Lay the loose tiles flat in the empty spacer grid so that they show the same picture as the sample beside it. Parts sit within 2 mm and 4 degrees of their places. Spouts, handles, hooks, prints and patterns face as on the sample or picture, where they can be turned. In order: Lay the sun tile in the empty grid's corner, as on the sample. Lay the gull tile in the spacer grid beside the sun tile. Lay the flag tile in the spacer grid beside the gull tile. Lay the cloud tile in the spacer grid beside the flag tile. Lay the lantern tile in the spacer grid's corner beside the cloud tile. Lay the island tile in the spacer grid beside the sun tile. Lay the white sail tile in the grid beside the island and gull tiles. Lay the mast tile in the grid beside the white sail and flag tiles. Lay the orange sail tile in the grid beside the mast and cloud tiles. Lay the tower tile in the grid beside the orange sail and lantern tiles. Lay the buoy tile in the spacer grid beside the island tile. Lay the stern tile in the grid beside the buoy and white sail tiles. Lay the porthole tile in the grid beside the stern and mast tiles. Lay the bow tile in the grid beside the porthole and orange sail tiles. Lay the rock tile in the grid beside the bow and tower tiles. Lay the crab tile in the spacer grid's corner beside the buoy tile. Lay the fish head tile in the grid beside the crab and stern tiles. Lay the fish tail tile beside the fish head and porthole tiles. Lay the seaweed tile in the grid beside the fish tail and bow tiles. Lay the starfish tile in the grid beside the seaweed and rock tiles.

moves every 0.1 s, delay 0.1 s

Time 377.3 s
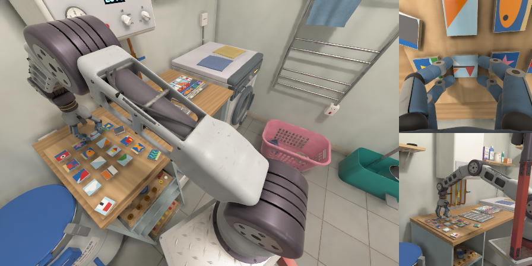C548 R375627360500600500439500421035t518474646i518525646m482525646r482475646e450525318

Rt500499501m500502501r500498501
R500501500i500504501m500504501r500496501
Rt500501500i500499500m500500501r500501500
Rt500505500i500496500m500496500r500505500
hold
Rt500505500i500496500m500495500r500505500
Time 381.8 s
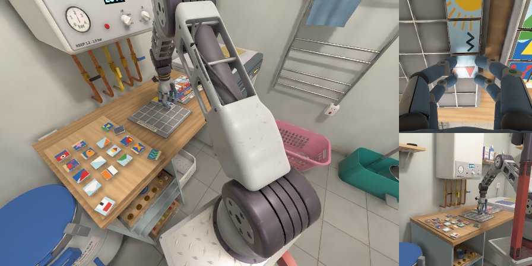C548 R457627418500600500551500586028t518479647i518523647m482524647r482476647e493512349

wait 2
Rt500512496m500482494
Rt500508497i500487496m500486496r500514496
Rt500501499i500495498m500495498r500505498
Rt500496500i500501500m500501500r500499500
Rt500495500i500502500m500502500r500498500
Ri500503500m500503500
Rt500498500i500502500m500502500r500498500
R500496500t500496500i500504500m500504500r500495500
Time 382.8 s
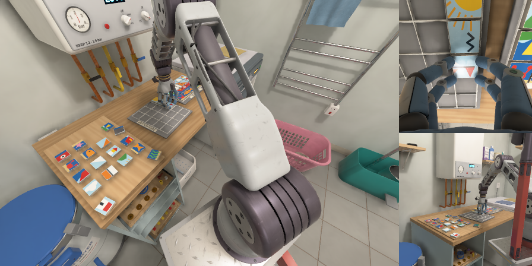C548 R457627418500600500551500586035t518474646i518525646m482525647r482475647e493512349

R499492499r500496500
R497487494500501500500i500503500
R494486487
R489487475
R484489464
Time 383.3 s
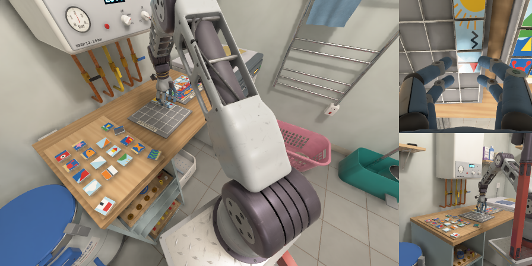C548 R456621414500600500552500586042t518471647i518529647m482529647r482471647e493506344

R479492454
R476496448500501500500
R475499445
R475499445
R475500446
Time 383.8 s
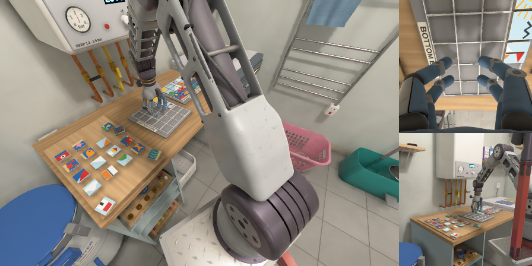C548 R444618387500600500553500585042t518471647i518529647m482529647r482471647e487495328

R476500446500501500500
R476500446
R475500446499501500500
R475500446
R475500445
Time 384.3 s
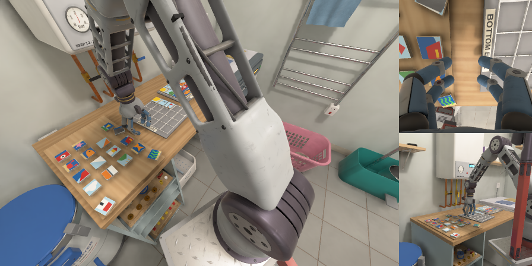C548 R432618360500600500554499584042t518471647i518529647m482529647r482471647e482490316

R475500445500501501500
R475500446
R476500446
R476502445
R475503445499501500500
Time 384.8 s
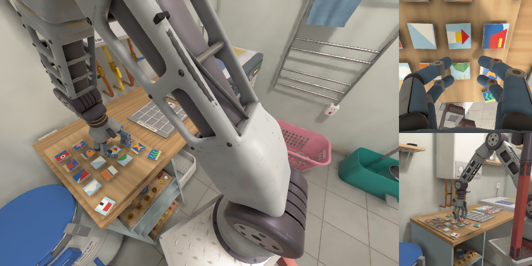C548 R419618330500600501555499584042t518471647i518529647m482529647r482471647e476487300

R475505447
R478507452
R481507458
R487507471
R492506483
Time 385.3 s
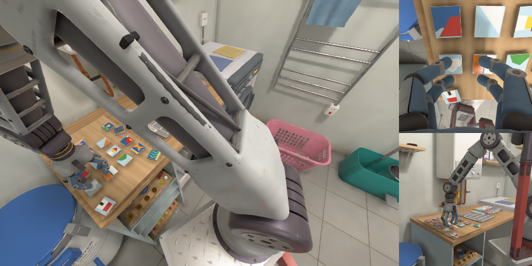C548 R407621303500600500555499583042t518471647i518529647m482529647r482471647e468489287

R496503492
hold
hold
R501500501500501500500
hold
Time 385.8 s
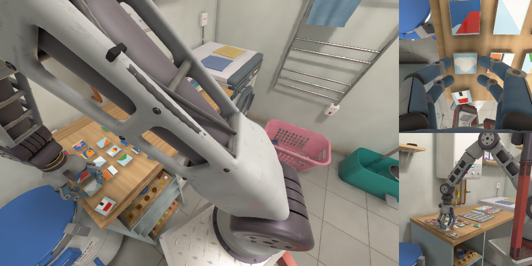C548 R405623298500600500555500583042t518471647i518529647m482529647r482471647e466490285

R500500500
R500501500
R500506499
R500510499t500502500i500498500m500498500r500502500
R500510500i500496499m500496499r500504499
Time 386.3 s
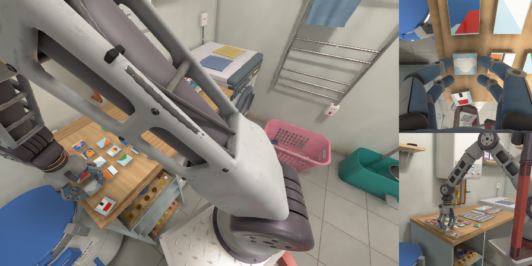C548 R405625298500600500556500583042t518471647i518529647m482528647r482471647e465491285

R500508500t500506499i500491498m500490498r500510498
Rt500501500i500499500m500498500r500502500
R500502500i500502501m500502501r500498501
R500501500t500500501i500502501m500502501r500498501
Rt500504501
Rt500505500
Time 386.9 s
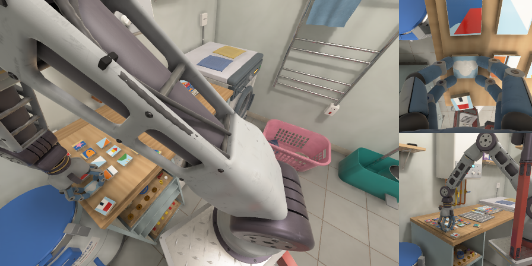C548 R405627298500600500556500583037t518474647i518526646m482525646r482476646e463492286

Rt500506499
Rt500503499i500497500m500497500r500502500
Rt500507498i500491498m500490498r500510498
Rt500510497i500485496m500484495r500516495
Rt500511496i500483494m500482494r500517494
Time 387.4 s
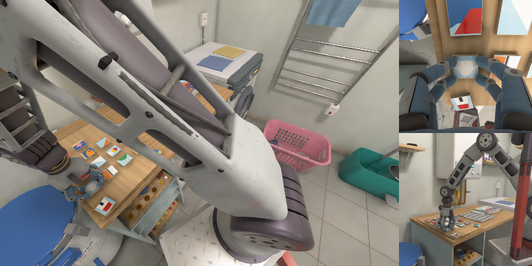C548 R405627298500600500556500583029t518480646i518524646m482524647r482477646e464492285

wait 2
R500496500
R501490501500499500500
R503484506500497500500
R507481513500495500500
R513483524500491500500
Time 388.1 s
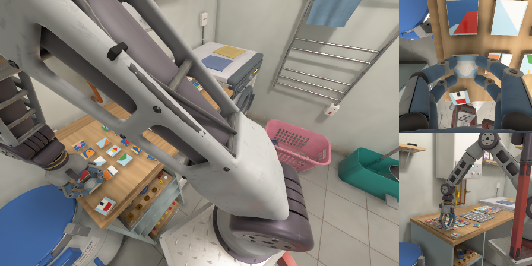C548 R406621301500600500553500585029t518480646i518524646m482524647r482477646e468489286

R519487535500486500500
R525492544500482500500
R528494550500480500500
R530498552500479499500
R529499552500478499500
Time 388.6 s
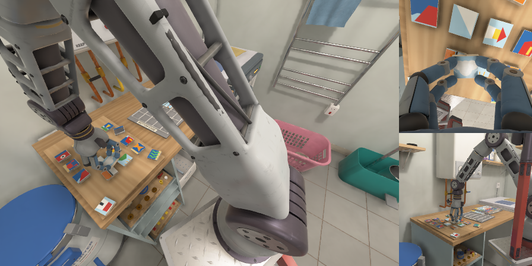C548 R419617325500600499522500598029t518480646i518524646m482524647r482477646e477485297

R529500552500478500500
R529500552501478500500
R530500552501479500500
R529500552500479500500
R530500552500478499500
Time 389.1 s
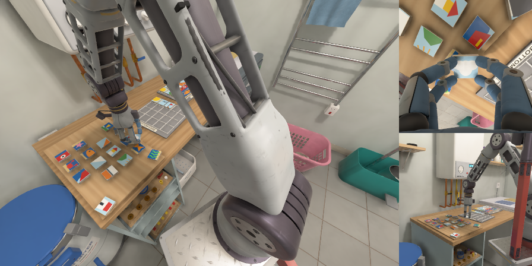C548 R434617350500600500486500599029t518480646i518524646m482524647r482477646e483485309

R529500552501478499500
R529500552501479500500
R529500552500479500500
R530501552500478499500
R529502552501478499500
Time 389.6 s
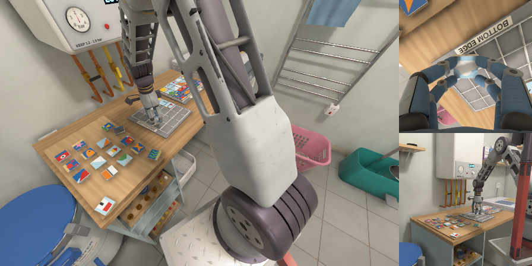C548 R451617382500600499444501583029t518480646i518524646m482524647r482477646e492491326

R529504552501479500500
R529506551500479500500
R526508546500481500500
R522509539501483500500
R516509528501488499500
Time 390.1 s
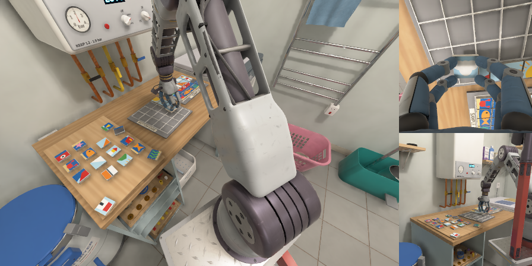C548 R464620406500600499419500559029t518480646i518524646m482524647r482477646e497498339

R510507516500493499500
R504503507
R501501502501499500500
hold
hold
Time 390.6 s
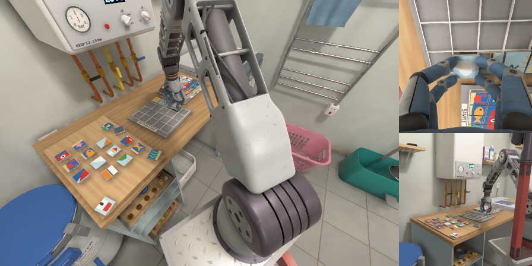C548 R468622413500600500414500551029t518480646i518524646m482524647r482477646e499503344

R500505500
R501511501
R501512501
R500507500
R500504500
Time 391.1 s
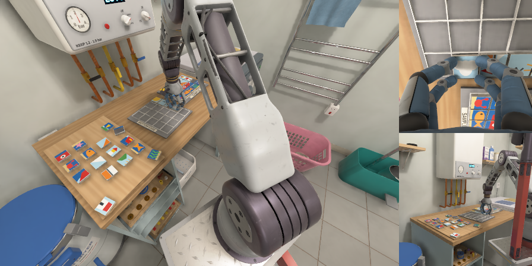C548 R468626413500600500414500551029t518480646i518524646m482524647r482477646e499505346

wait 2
Ri500484495
Rt500507497i500488496m500487496r500513496
Rt500500499i500495499m500495499r500504499
Rt500496500i500501500m500501500r500499500
Rt500495501i500502500m500502500r500498500
Rt500495501r500498500
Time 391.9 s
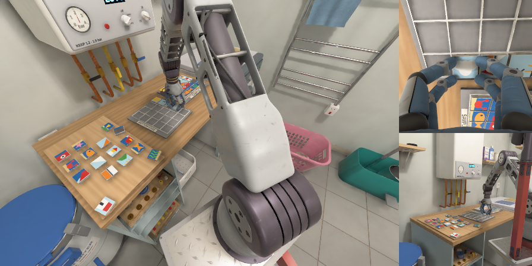C548 R468627413500600500414500551032t518477646i518524646m482524646r482476646e499505346

R500500500i500503500m500503500r500498500
R500496500t500496500i500505501m500506500r500496500
R499492499m500505500
R495487495i500502500m500503500
R490485489
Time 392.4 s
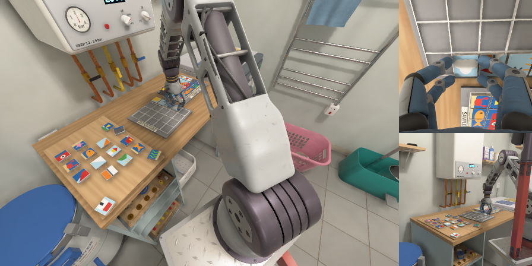C548 R468625412500600500414500551042t518472647i518529647m482530647r482472646e499504345

R481485478m500499500
R473490468
R466493459
R462496454
R460498452499501500500
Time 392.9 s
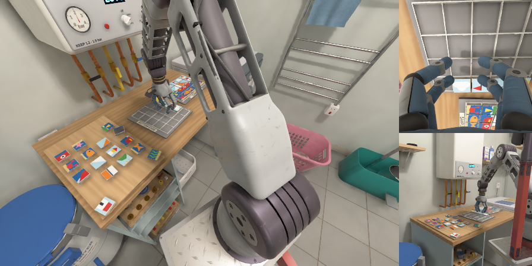C548 R454619396500600501414500551042t518471647i518529646m482529647r482471646e494497336

R460500452
R460500451
R460500452500500501500
R460500452
R460502452
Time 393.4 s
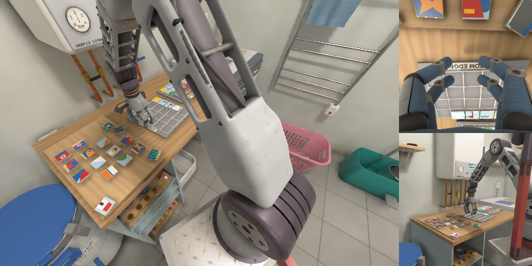C548 R431618367500600500415500552042t518471647i518529646m482529647r482471646e481492319

R460503452500501500500
R461505453
R464506457
R470508463499500501500
R479507474
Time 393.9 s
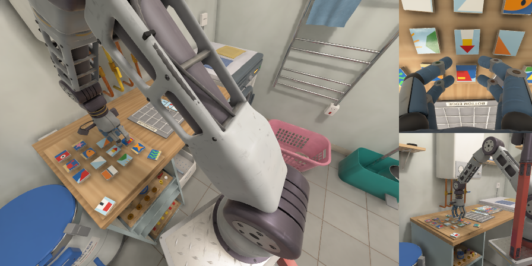C548 R412621344501600501415500553042t518471647i518529646m482529647r482471646e472493309

R487506484
R494503493
R498501498
hold
hold
hold
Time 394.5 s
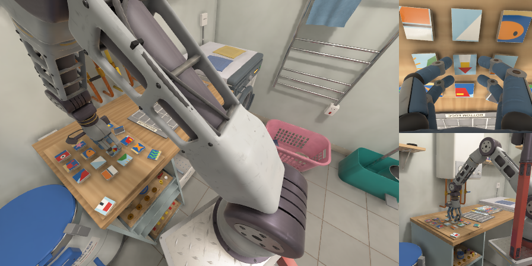C548 R407623338500600500415500553042t518471647i518529646m482529647r482471646e468495306

hold
R501500501
hold
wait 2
R501506500
R501511500t500502500i500499500m500498500r500502500
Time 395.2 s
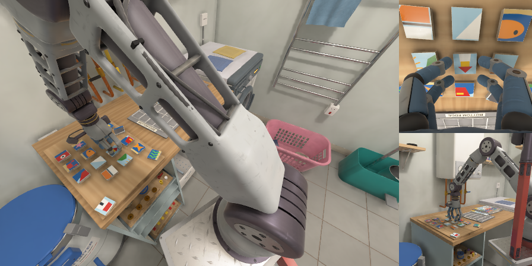C548 R408623339500600500415500553042t518471647i518529646m482529647r482471646e468495306

R501511501t500503499i500496499m500496499r500504499
R500507500t500507498i500491498m500490498r500510498
R500504500t500501500i500499500m500499500r500501500
R500502500t500499501i500502501m500502501r500498501
Rt500499501i500503501m500502501r500498501
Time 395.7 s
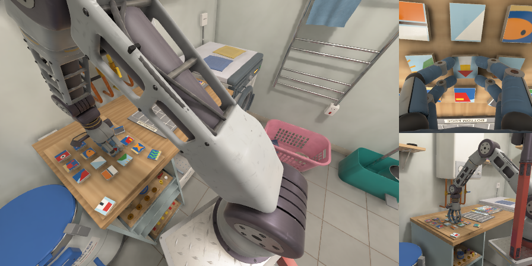C548 R408627339500600500415500553033t518475646i518524646m482524646r482476646e466497307

Rt500503501
Rt500504500
Rt500505500
Rt500506500
Rt500502500i500498500m500497500r500503500
Rt500506498i500490498m500490498r500510498
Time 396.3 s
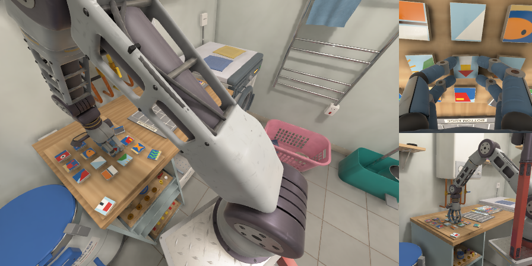C548 R408627339500600500415500553031t518480647i518526646m482526647r482474647e466497307

Rt500510496i500484496m500483495r500517495
Rt500512496i500483495m500482494r500517494
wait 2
R500496500
R501490501
R505484505
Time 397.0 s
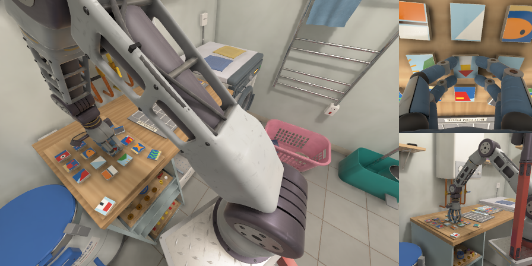C548 R408625339500600500415500553028t518480647i518524646m482524646r482477646e467496307

R511481510
R521483520
R531487530
R540491538
R545495542
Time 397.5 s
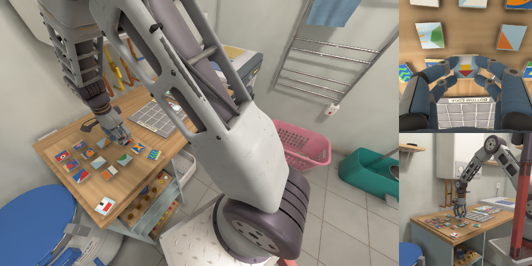C548 R421617352500600500415500553028t518480647i518524646m482524646r482477646e477490311

R547498544
R547499544
R546499544500499499500
R546500544
R547501544
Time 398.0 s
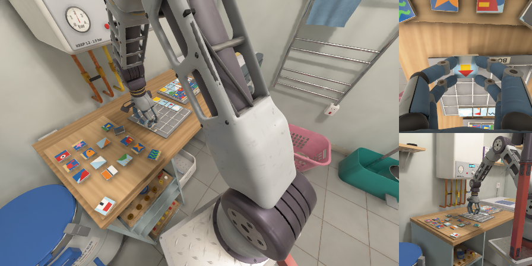C548 R444617374500600499415500552028t518480647i518524646m482524646r482477646e488489321

R547502543
R546504543
R545506543
R542508539501499500500
R536509533
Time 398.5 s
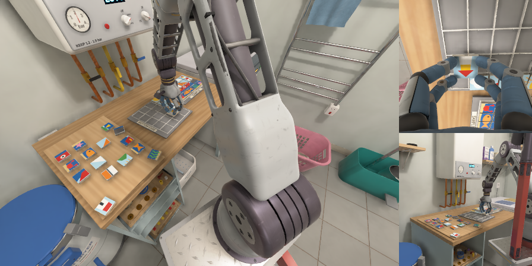C548 R471619399500600500414500551028t518480647i518524646m482524646r482477646e502494336

R525508524
R515507514
R506504506
R502501502
R500500500
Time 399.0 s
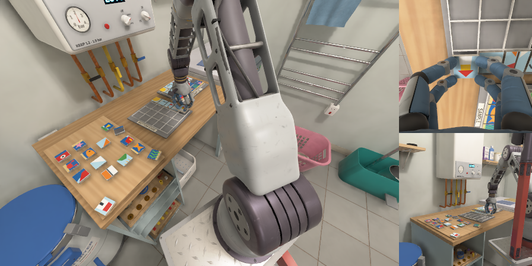C548 R479622407500600500414500551028t518480647i518524646m482524646r482477646e505497341

hold
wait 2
R499505500
R499510500
R500511500
R500508499
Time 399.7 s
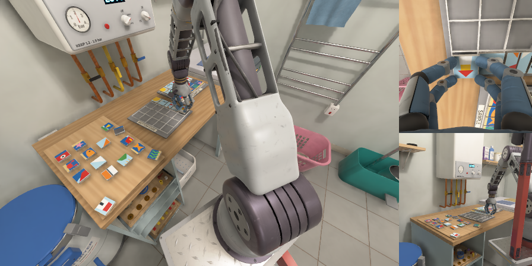C548 R479625407500600500414500551028t518480647i518524646m482524646r482477646e504499343

hold
R500501500
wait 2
Rt500511496
Rt500508497i500488496m500487496r500513496
Rt500500499i500495499m500495499r500504499
Rt500495500i500501500m500501500r500499500
Rt500495500i500502500m500502500r500498500
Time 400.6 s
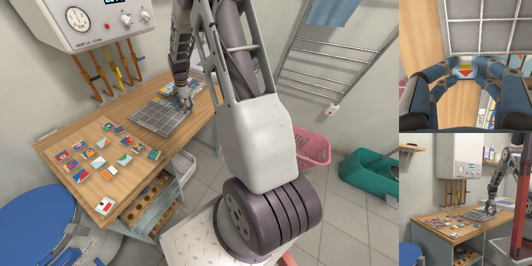C548 R479627407500600500414500551029t518479646i518524646m482524646r482476646e504499343

Rr500498500
Rt500498500
R500496500t500496500i500504500m500504500r500496500
R499492499
R496487495
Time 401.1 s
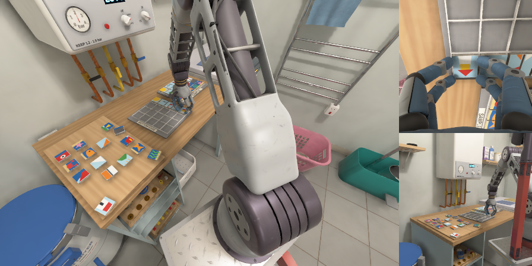C548 R479625406500600500414500551040t518472646i518528646m482528647r482472647e504498342

R492485488
R484486476
R476490466
R469493457
R465496451
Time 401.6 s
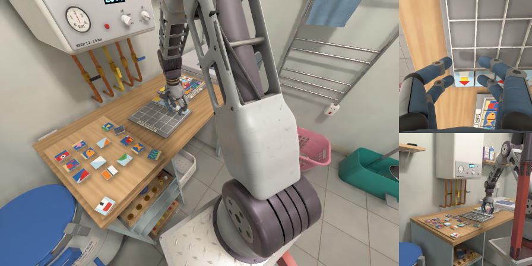C548 R468619392500600500414500551042t518471646i518529646m482529647r482471647e500491332

R463498449
R464500449
R464500449
R464500449
R464501449499501500500
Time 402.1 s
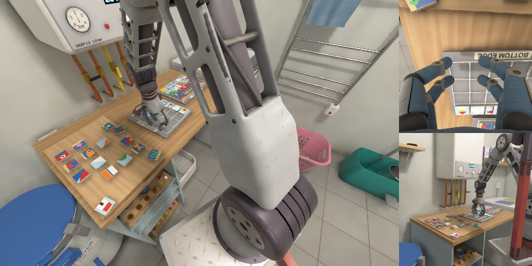C548 R451618366500600501414500551042t518471646i518529646m482529647r482471647e493486320

R464501449
R464503449
R464505450
R468507454
R473508461
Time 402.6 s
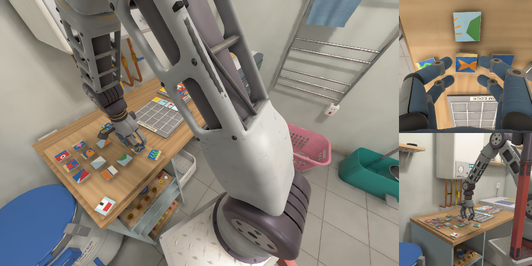C548 R430620336501600500415501552042t518471646i518529646m482529647r482471647e480485304

R481507472
R488505483
R494503493
R498501498500500501500
hold
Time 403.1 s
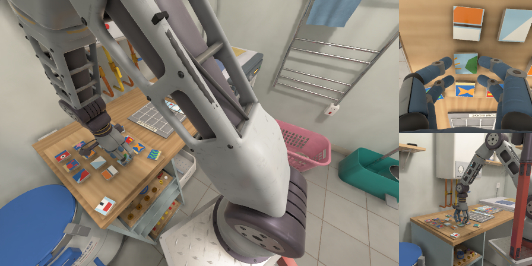C548 R424623327500600500415500552042t518471646i518529646m482529647r482471647e476486300

hold
R501506502
R501511502t500501500i500499500m500498500r500502500
R500511501t500502500i500497500m500496500r500504500
R499508500t500506499i500491498m500491498r500509498
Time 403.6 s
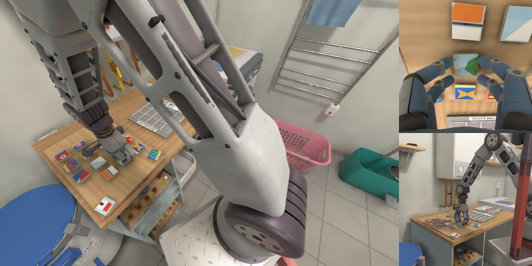C548 R424626328500600500415500552041t518471646i518529646m482528647r482472646e475488301

Rt500500501i500500501m500499500r500501500
Rt500499500i500501500r500498500
Ri500503501m500504501
Rt500504500i500497500m500497501r500502501
Ri500496500
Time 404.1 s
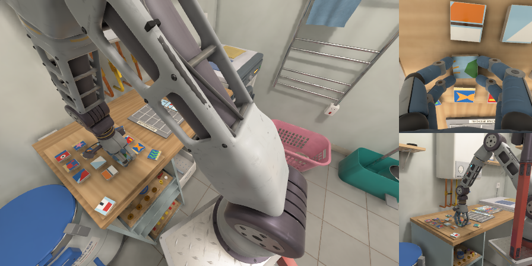C548 R424627328500600500415500552037t518473646i518526646m482526647r482474646e474489302

Ri500495500m500495500r500504500
Rt500505500i500495500m500493499r500506500
Rt500505500i500495500r500506500
Rt500501499i500498499m500497499r500502499
R501502500t500504498i500492497m500491497r500509497
Rt500508497i500486495m500485495r500515495
Rt500511496i500482494m500481493r500519494
hold
